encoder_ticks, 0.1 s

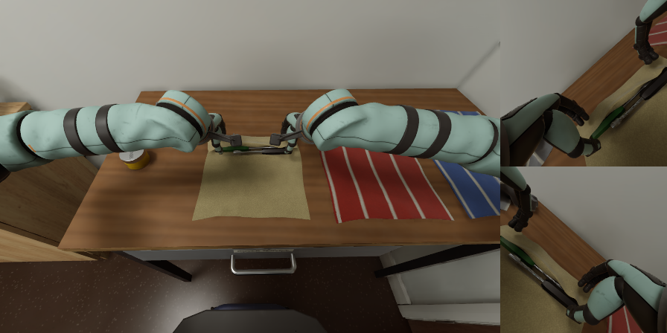R joints 85 57 -63 121 75 -97 116, 547 -91 166, 9 12 -99, 100 0 9, 33, tips 12 16 104, 18 62 105, 3 62 105. L joints 88 54 -66 119 76 -99 119, 547 71 165, 9 -12 -99, -100 -1 -9, 33, tips 12 -17 104, 18 -62 105, 4 -62 105. Torso joints 147. Base. Head 0 39. Camera 211 0 525, 59 0 -81, 0 -100 0
3014,2697,1331,3424,2907,939,3363,33,12,16,104,18,62,105,3,62,105,3050,2661,1296,3407,2908,925,3400,33,12,-17,104,18,-62,105,4,-62,105,147,0,0,2048,2047,2491

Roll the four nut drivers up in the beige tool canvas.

3035,2692,1344,3369,2987,957,3314,38,12,14,104,18,65,105,3,65,105,3067,2657,1313,3353,2984,951,3341,38,12,-15,104,18,-64,105,4,-65,105,147,0,0,2048,2046,2491
